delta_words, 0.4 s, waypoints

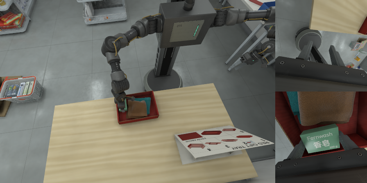R -134 928 360, 0 100 1, 15 1 -99, 90. L 682 773 580, -46 88 -7, -87 -47 -13, 50. Base. Camera 995, -2 89 45, 100 2 0

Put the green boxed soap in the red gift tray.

R down 3 tipaway 0 close 3 L right 0 B500500500
